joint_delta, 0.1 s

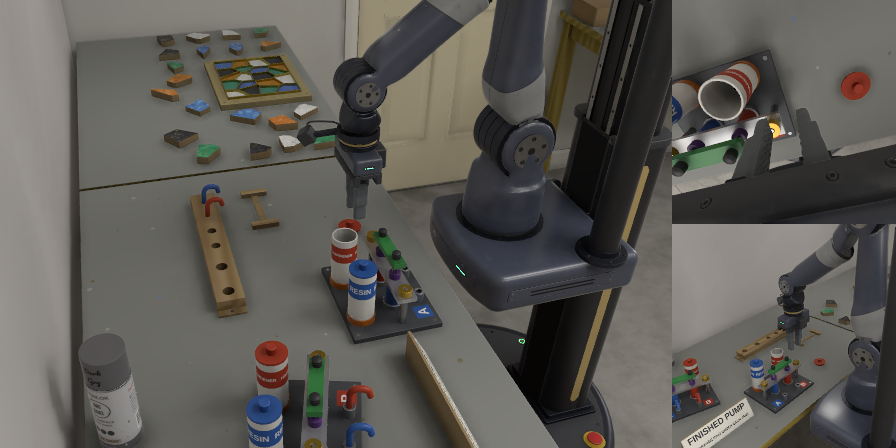R joints -1 12 116 1 52 1, 352 8 128, -1 1 -100, 0 -100 -1, 27. Torso joints 420. Base. Camera 702 975 808, -25 -78 -57, -96 30 2

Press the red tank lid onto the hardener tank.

R586531536494433417500 B500500500
